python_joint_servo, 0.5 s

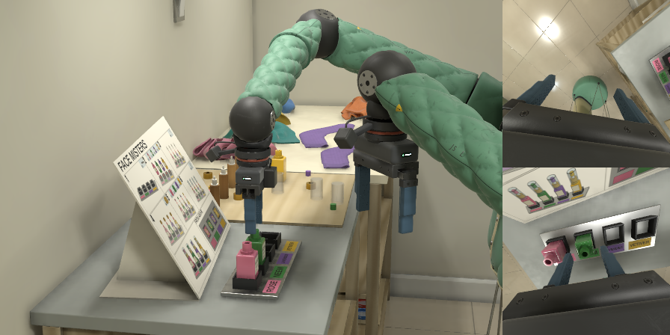R joints 114 6 -105 97 112 -76 87, 652 224 110, 0 -1 -100, -2 -100 1, 52. L joints 110 97 -76 134 113 -116 76, 394 518 236, 0 0 -100, 57 -82 0, 110. Torso joints 492. Camera 370 1767 642, 18 -95 -26, -98 -18 -1
right.servo_j([1.988, 0.105, -1.834, 1.697, 1.960, -1.322, 1.513])
right.gripper.move(0.052)
left.servo_j([1.925, 1.701, -1.321, 2.347, 1.976, -2.018, 1.334])
left.gripper.move(0.110)
torso.move(0.492)

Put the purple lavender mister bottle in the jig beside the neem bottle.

right.servo_j([2.018, 0.282, -1.854, 1.770, 1.963, -1.351, 1.470])
right.gripper.move(0.059)
left.servo_j([1.924, 1.702, -1.322, 2.346, 1.975, -2.018, 1.332])
